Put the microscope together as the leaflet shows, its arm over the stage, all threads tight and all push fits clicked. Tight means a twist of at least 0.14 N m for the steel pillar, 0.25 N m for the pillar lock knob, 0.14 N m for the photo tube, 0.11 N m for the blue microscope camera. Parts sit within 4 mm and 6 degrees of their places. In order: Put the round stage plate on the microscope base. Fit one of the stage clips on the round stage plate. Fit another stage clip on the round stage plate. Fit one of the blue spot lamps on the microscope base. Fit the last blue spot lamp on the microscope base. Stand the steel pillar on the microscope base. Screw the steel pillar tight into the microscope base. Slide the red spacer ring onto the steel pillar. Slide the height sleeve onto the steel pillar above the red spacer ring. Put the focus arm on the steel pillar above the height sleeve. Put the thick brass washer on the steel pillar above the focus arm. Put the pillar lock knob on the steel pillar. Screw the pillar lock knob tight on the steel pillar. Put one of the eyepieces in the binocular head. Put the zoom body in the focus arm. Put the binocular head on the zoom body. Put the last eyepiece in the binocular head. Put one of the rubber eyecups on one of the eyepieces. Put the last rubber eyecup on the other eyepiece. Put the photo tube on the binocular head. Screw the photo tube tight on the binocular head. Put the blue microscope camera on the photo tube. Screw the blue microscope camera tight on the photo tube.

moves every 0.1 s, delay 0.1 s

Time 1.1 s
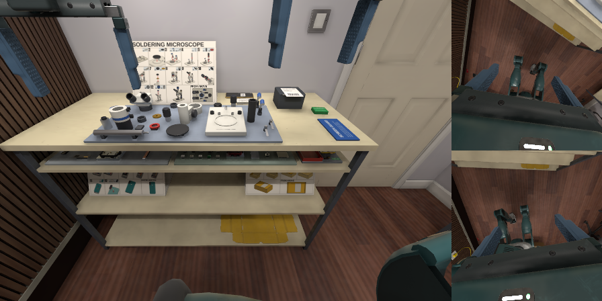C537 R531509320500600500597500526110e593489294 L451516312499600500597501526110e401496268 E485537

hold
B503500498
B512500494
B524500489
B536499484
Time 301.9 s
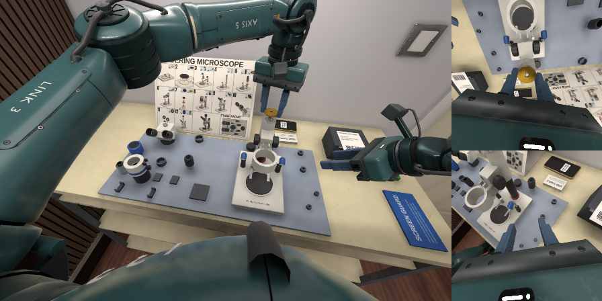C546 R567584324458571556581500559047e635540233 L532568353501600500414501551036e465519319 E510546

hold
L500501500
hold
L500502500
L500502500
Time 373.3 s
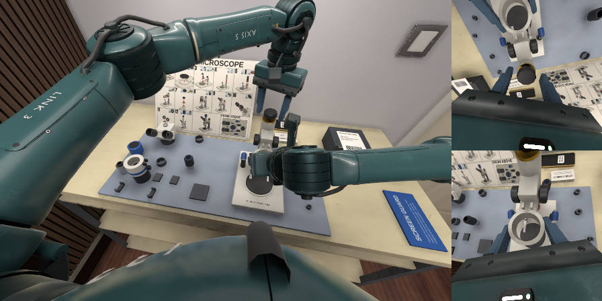C546 R527590329494571570600500508066e605545288 L532571353499600501419499559055e465524320 E510546

L500500500500500500493
hold
L500500500500500500493
L500500500500500500493
L500500500500500500493
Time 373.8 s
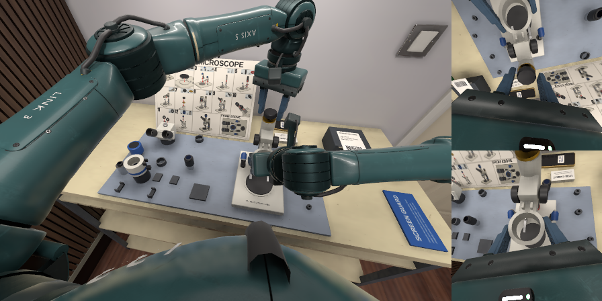C546 R527590329494571570600500508066e605545288 L532571353499600501419499559045e465524320 E510546

L500500500500500500493
L500500500500500500493
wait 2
L500500500500500500493
L500500500500500500504
hold
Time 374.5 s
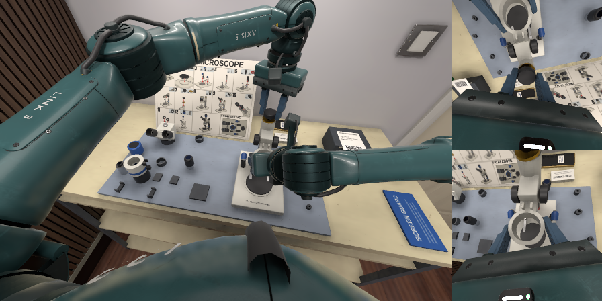C546 R527590329494571570600500508066e605545288 L532571353499600501419499559036e465524320 E510546

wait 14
L500500500500508500500
L500500500499523500500
L500500500499535500500
L500500500500539500500
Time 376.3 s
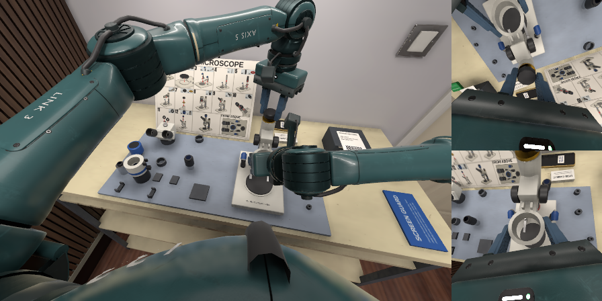C546 R527590329494571570600500508066e605545288 L532571353499600501434499575036e465525320 E510546

L500500500500540500500
L500500500500540500500
L500500500500540500500
L500500500500540500500
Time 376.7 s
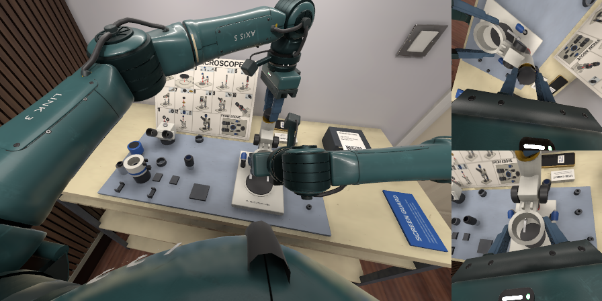C546 R527590329494571570600500508066e605545288 L532571353500600501488499599036e465525320 E510546

L500500500500540500500
L500500500499540500500
L500500500499540500500
L500500500500540500500
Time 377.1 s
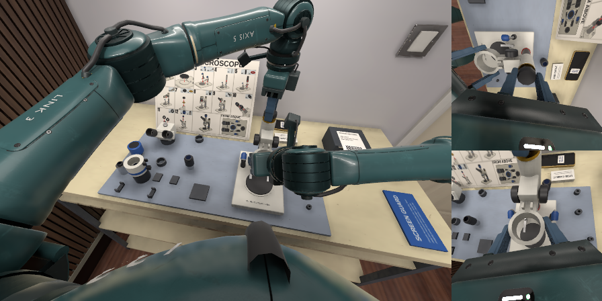C546 R527590329494571570600500508066e605545288 L532571353500600501546499589036e464526320 E510546

L500500500500540500500
L500500500500540501500
L500500500500540501500
L500500500500540500500
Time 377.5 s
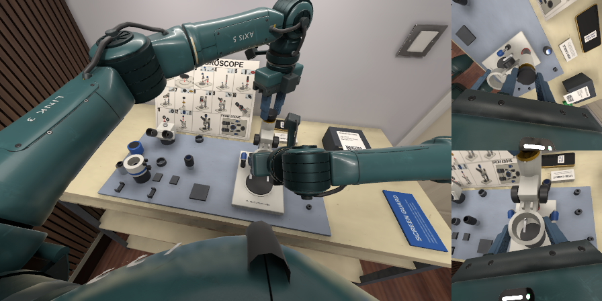C546 R527590329494571570600500508066e605545288 L532571353500600501588499547036e464527320 E510546

L500500500500540500500
L500500500500540501500
L500499500500540501500
L500499500500540500500
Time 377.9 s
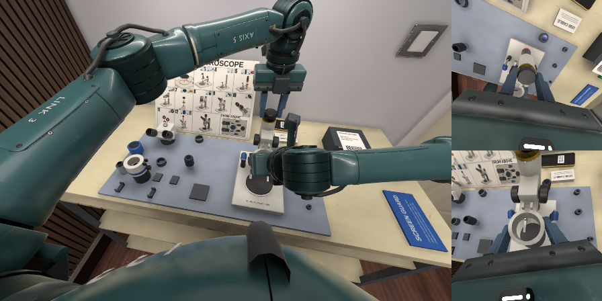C546 R527590329494571570600500508066e605545288 L532571353501600500599499489036e465527320 E510546

L500499500500540500500
L500499500500532501500
L500499500500517500500
hold
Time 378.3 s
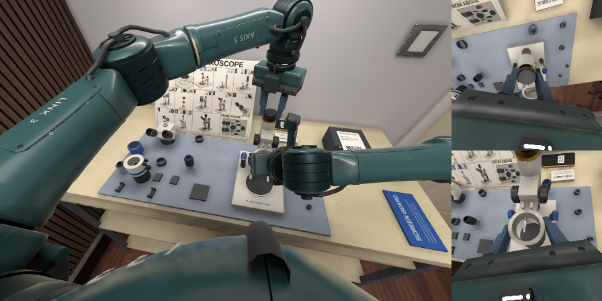C546 R527590329494571570600500508066e605545288 L532571353500600500581500442036e465527320 E510546

hold
L500499500500500500519
hold
hold
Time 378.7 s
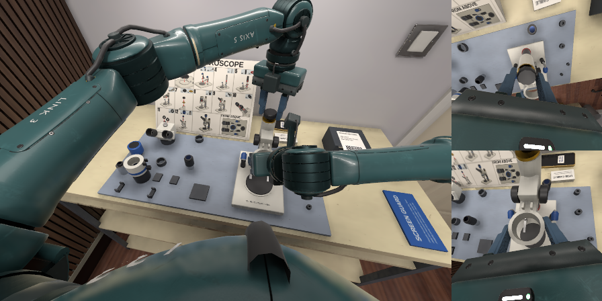C546 R527590329494571570600500508066e605545288 L532570353500600500581499441045e465527320 E510546

hold
hold
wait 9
L500500500500500500493
hold
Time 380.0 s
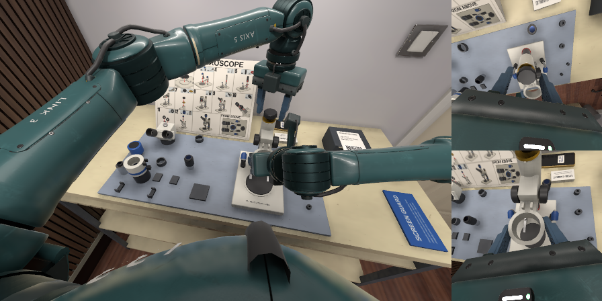C546 R527590329494571570600500508066e605545288 L532570353500600500581499441055e465527320 E510546

L500500500500500500493
hold
L500500500500500500493
hold
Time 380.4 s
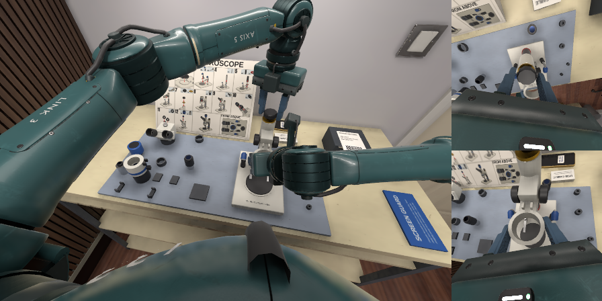C546 R527590329494571570600500508066e605545288 L532570353500600500581499441039e465527320 E510546

L500500500500500500493
hold
L500500500500500500493
L500500500500500500504
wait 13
L500500500500500500519
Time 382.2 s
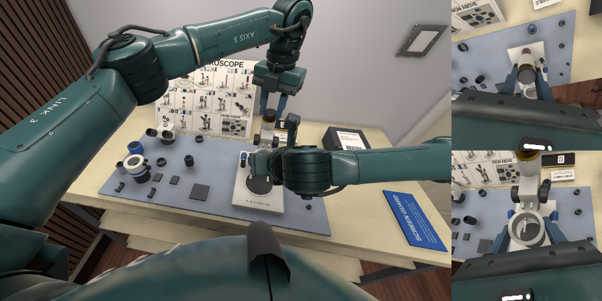C546 R527590329494571570600500508066e605545288 L532570353500600500581499441036e465527320 E510546

hold
hold
hold
hold
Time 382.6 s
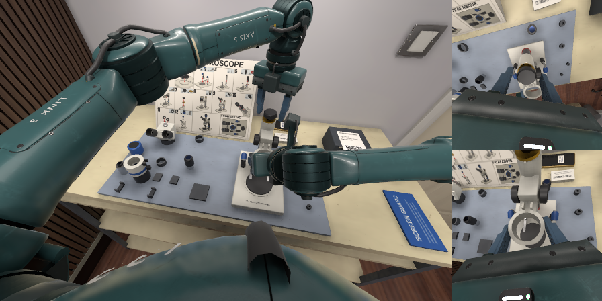C546 R527590329494571570600500508066e605545288 L532570353500600500581499441055e465527320 E510546

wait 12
L500500500500494500500
L500500500500482500500
L500500500500473500500
L500500500500469500500
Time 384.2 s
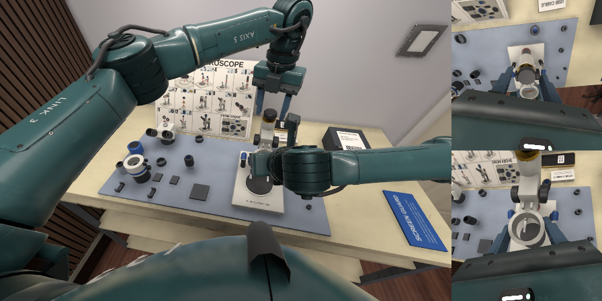C546 R527590329494571570600500508066e605545288 L532571353500600500590499456055e465527320 E510546

L500500500500469500500
L500500500500469500500
L500500500500469500500
L500500500499469500500
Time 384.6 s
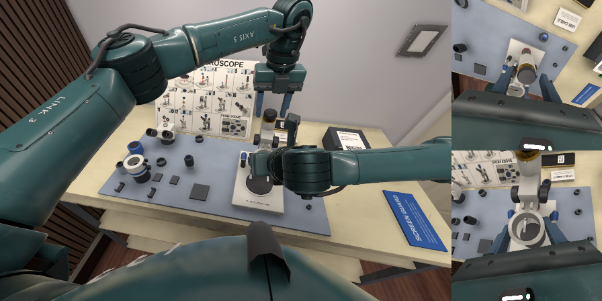C546 R527590329494571570600500508066e605545288 L532571353500600500600500501055e465527320 E510546

L500500500499469500500
L500500500500470501500
L500500500500470501500
L500500500500469500500
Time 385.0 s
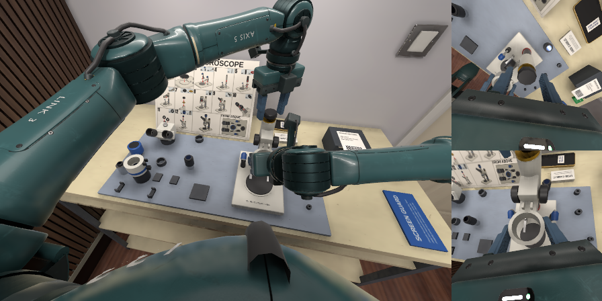C546 R527590329494571570600500508066e605545288 L532571353500600499589501545055e465527320 E510546

L500500500500469500500
L500500500500469500500
L500500500500469500500
L500500500500469500500
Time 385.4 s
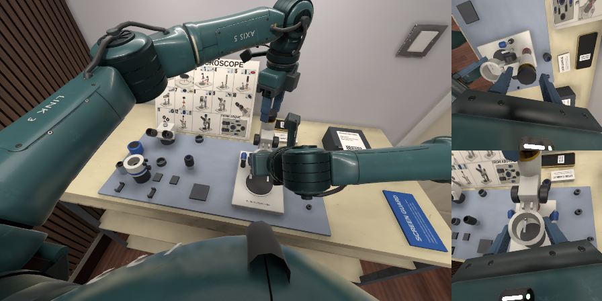C546 R527590329494571570600500508066e605545288 L532571353500600499559501581055e465526320 E510546

L500500500500469500500
L500500500500470500500
L500500500500470500500
L500500500500469500500
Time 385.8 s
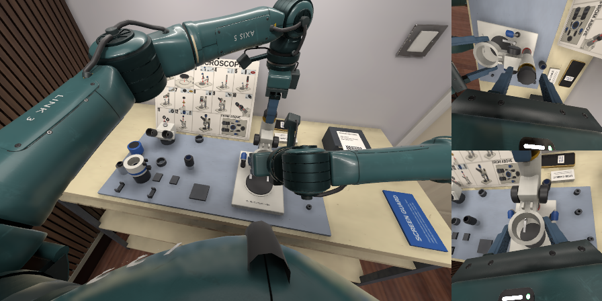C546 R527590329494571570600500508066e605545288 L532571353500600499517501599055e465526320 E510546

L500500500499469501500
L500500500499469501500
L500500500500469500500
L500500500500469500500
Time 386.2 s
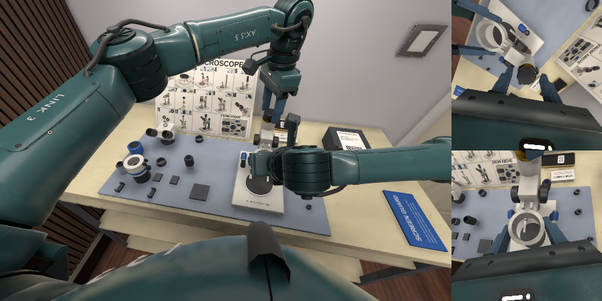C546 R527590329494571570600500508066e605545288 L532571353500600499470501595055e465526320 E510546

L500500500500469500500
L500500500500470500500
L500500500500470500500
L500500500500475500500
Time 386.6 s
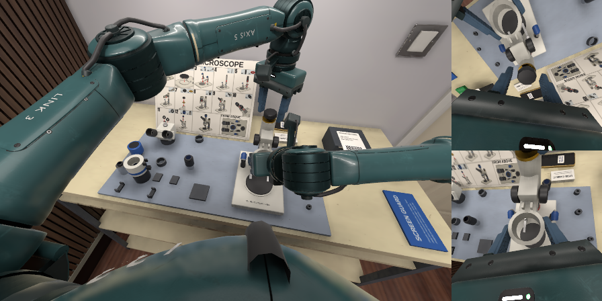C546 R527590329494571570600500508066e605545288 L532571353501600499431501572055e465525320 E510546

L500500500500487500500
hold
hold
hold
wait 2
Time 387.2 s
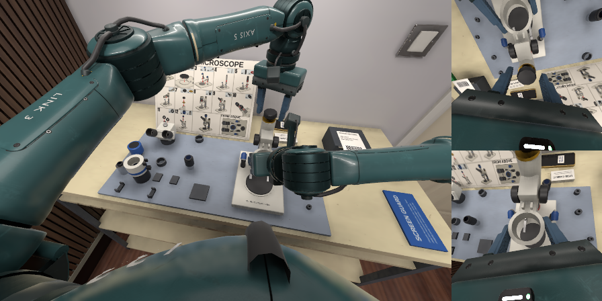C546 R527590329494571570600500508066e605545288 L532571353501600499420501559055e465525320 E510546

hold
L500500500500500501493
hold
L500500500500500500500
L500500499500500500493
hold
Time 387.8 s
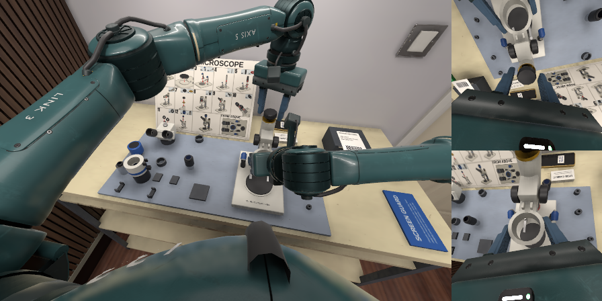C546 R527590329494571570600500508066e605545288 L532571353500600499420501559048e465525320 E510546

L500500500500500500493
hold
L500500500500500500493
hold
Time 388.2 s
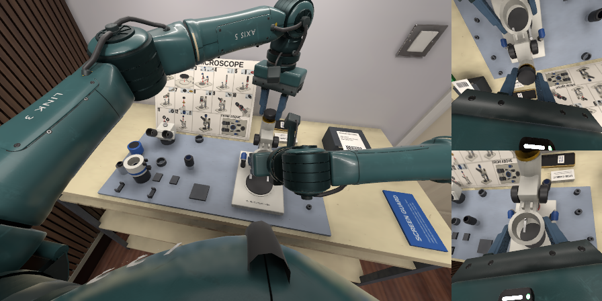C546 R527590329494571570600500508066e605545288 L532571353500600499420501559037e465525320 E510546

L500500500500500500493
L500500500500500500504
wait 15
L500500500500503500500
L500500500500509500500
L500500500500514500500
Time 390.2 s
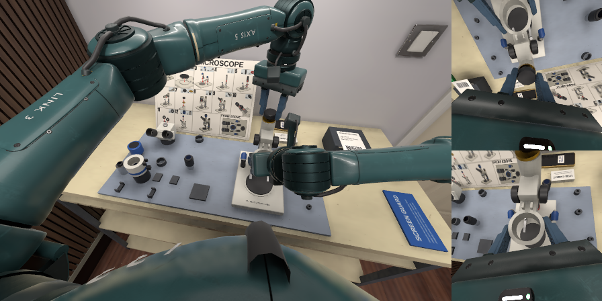C546 R527590329494571570600500508066e605545288 L532571353500600499421501561036e465525320 E510546

L500500500500515499500
L500500500500515499500
L500500500500516500500
L500500500500516500500
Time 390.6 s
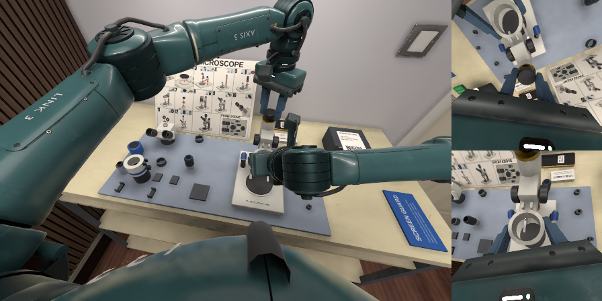C546 R527590329494571570600500508066e605545288 L532571353500600499435501576036e465525320 E510546

L500500500500515500500
L500500500500515500500
L500500500500515500500
L500500500500515500500
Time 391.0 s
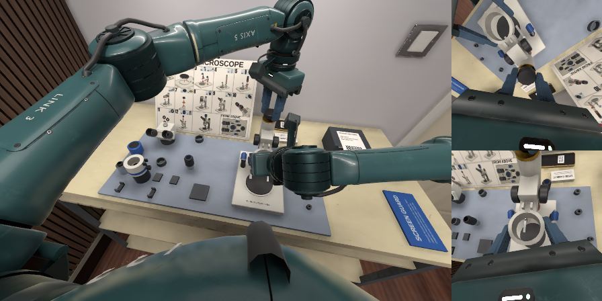C546 R527590329494571570600500508066e605545288 L532571353500600499455501589036e465525320 E510546

L500500500500516500500
L500500500500516499500
L500500500500515499500
L500500500500515500500
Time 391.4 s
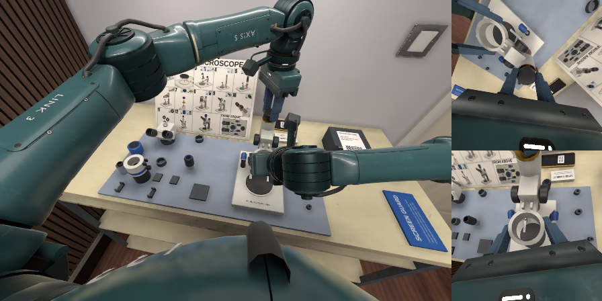C546 R527590329494571570600500508066e605545288 L532571353500600499477501597036e465526320 E510546

L500500500500515500500
L500500500500515500500
L500500500500516500500
L500500500500513500500
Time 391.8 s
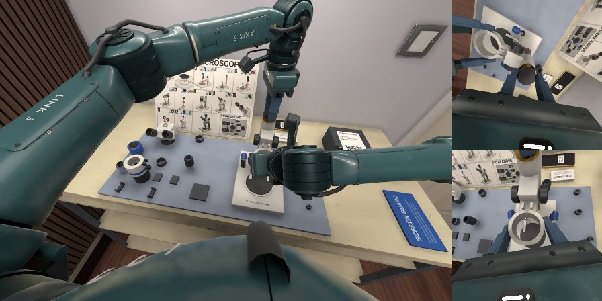C546 R527590329494571570600500508066e605545288 L532571353500600499499501600036e465526320 E510546

hold
hold
L500500500500502500500
L500500500500514500500
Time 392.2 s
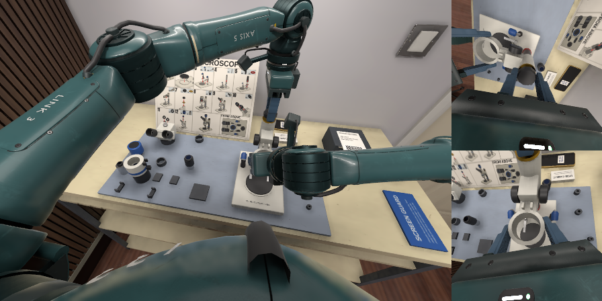C546 R527590329494571570600500508066e605545288 L532571353500600499511501599036e465526320 E510546

L500500500500528500500
L500500500500536500500
L501500500500537499500
L501500500500537499500
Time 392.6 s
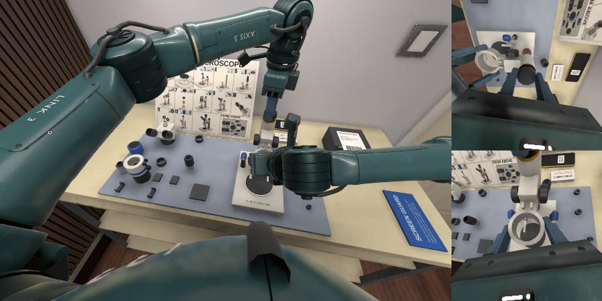C546 R527590329494571570600500508066e605545288 L532571353500600499545501589036e465526320 E510546

L500500500500537499500
L500500500501537499500
L501500500501537499500
L501500500500538499500
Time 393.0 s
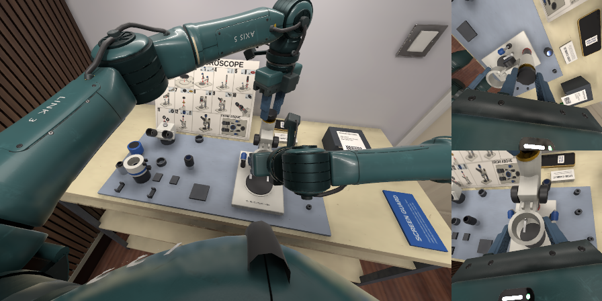C546 R527590329494571570600500508066e605545288 L531571353500600499585501553036e465527320 E510546

L501500500500538499500
L501500500500537499500
L501500500500537499500
L501500500500537499500
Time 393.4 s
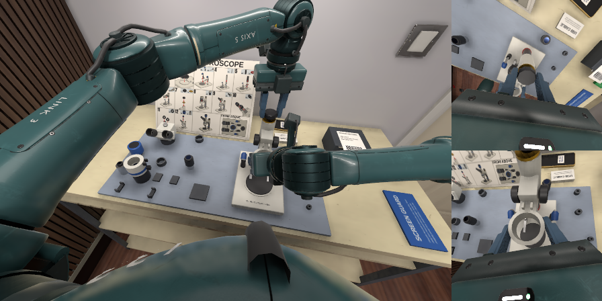C546 R527590329494571570600500508066e605545288 L532571353499600499600501499036e466527320 E510546

L500500500500537499500
L500500500500536499500
L500500500500524499500
hold
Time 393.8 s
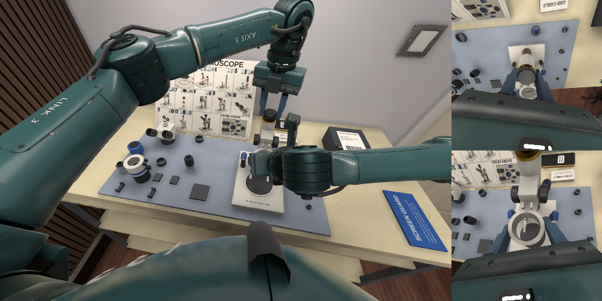C546 R527590329494571570600500508066e605545288 L532571353499600500585500447036e466527320 E510546

hold
L500500500500500500519
hold
hold
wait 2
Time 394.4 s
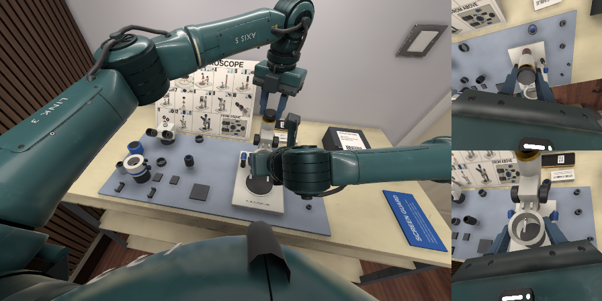C546 R527590329494571570600500508066e605545288 L532571353500600500580500441036e466527320 E510546

hold
hold
hold
hold
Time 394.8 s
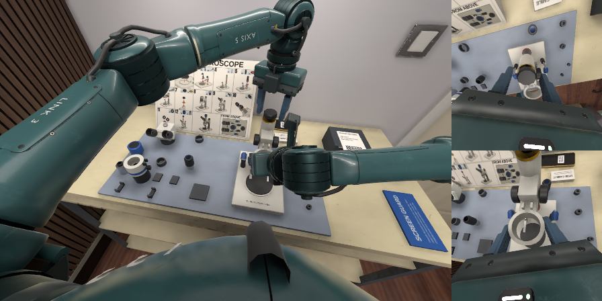C546 R527590329494571570600500508066e605545288 L532571353500600500581500441055e466527320 E510546

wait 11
L500500500500494500500
L500500500500482500500
L500500500500473500500
L500500500500469500500
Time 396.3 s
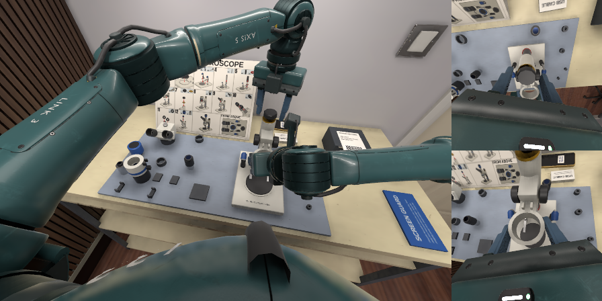C546 R527590329494571570600500508066e605545288 L532571353500600500590500456055e466527320 E510546

L500500500500469500500
L500500499500469500500
L500500499500469500500
L500500500500469500500
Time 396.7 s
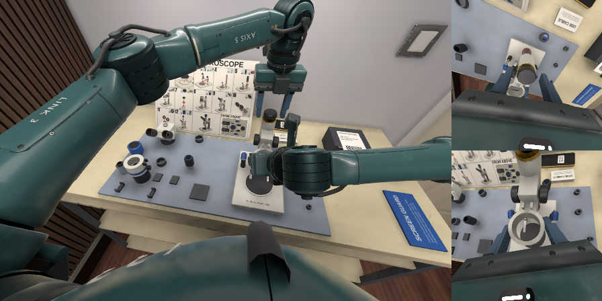C546 R527590329494571570600500508066e605545288 L532571353499600500600501501055e465527320 E510546

L500500501499469500500
L500500501499469500500
L500500500500470501500
L500499499500470501500
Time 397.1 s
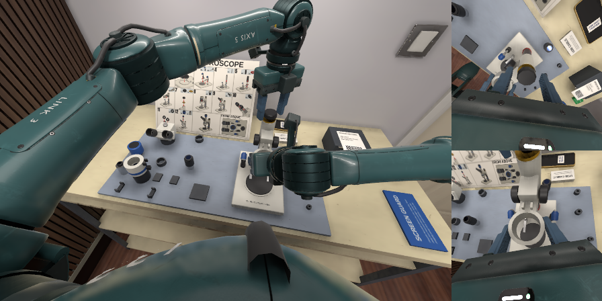C546 R527590329494571570600500508066e605545288 L532571353499600499589501546055e466527320 E510546

L500499499500469500500
L500500500500469500500
L500501500500469500500
L500500500500469500500
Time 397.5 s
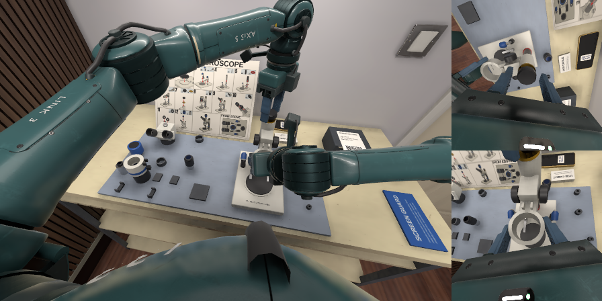C546 R527590329494571570600500508066e605545288 L532571353499600498559502581055e466527320 E510546

L500500500500469500500
L500500500500470500500
L500500500500470500500
L500500500500469500500
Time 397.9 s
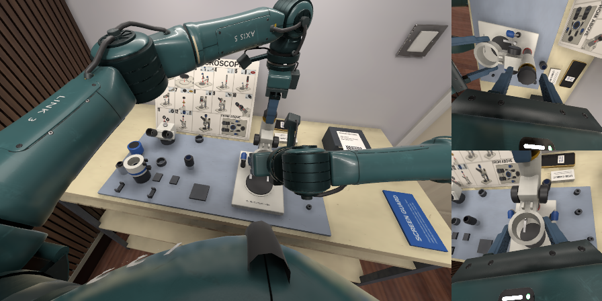C546 R527590329494571570600500508066e605545288 L532571353500600498517502599055e465526320 E510546

L500500500500469500500
L500500500499469500500
L500500500499469500500
L500500500500469501500
